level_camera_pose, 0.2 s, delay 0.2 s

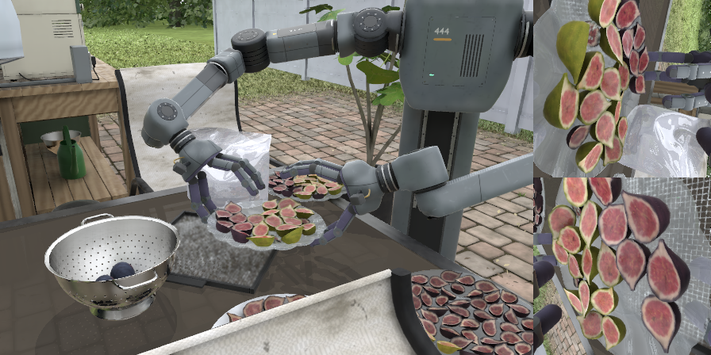R -74 445 965, 65 70 -29, -68 71 20, 117, tips 22 -68 176, 22 68 175, -22 69 176, -22 -68 176. L 81 423 910, -86 43 28, -39 -90 20, 144, tips 22 82 176, 22 -82 176, -22 -82 176, -22 82 176. Camera 547, 0 37 93, 100 0 0
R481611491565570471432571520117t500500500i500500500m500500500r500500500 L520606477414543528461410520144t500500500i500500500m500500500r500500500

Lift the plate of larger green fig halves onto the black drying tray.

R464611491566570474431571517102i500494501m500493501 L503605480412542523462410518129t500501500i500505502m500506501r500500501
